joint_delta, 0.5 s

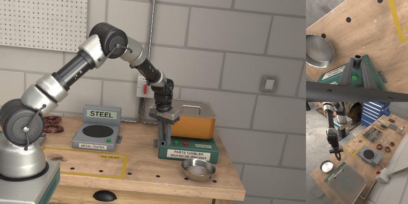R joints 58 43 14 87 -11 37 -3, 453 -462 116, 21 -16 -97, 61 79 0, 20. Torso joints 273. Camera -882 -362 695, 96 -2 -29, 1 -100 10

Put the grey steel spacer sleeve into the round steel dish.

R582611482320520568435480
